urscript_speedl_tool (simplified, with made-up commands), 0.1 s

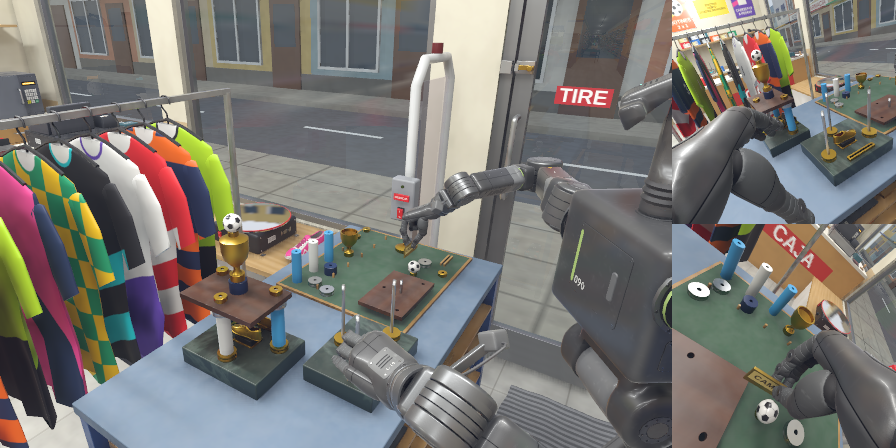R 219 576 1168, -7 100 4, -82 -8 57, 0, tips 15 41 123, 24 53 125, 6 54 125, -10 42 56, -22 42 51. L 73 467 521, 8 82 56, 66 38 -65, 96, tips 15 12 123, 21 -106 124, 4 -106 125, -13 -107 122, -28 -104 102. Base. Camera 1606, 0 40 91, 100 0 0

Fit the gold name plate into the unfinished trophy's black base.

right: speedl(in_tool([0.216, 0.060, -0.061, -0.10, 0.02, -0.01]), a=5)
right: rq_move(255)
right: set_thumb([0.000, 0.000, 0.000])
right: set_index([0.000, 0.000, 0.000])
right: set_middle([0.000, 0.000, 0.000])
right: set_ring([0.000, 0.000, 0.000])
right: set_little([0.000, 0.000, 0.000])
left: speedl(in_tool([0.000, 0.000, 0.000, 0.00, 0.00, 0.00]), a=5)
left: rq_move(0)
left: set_thumb([0.000, 0.000, 0.000])
left: set_index([0.000, 0.000, 0.000])
left: set_middle([0.000, 0.000, 0.000])
left: set_ring([0.000, 0.000, 0.000])
left: set_little([0.000, 0.000, 0.000])
set_base([0.000, 0.000, 0.00])
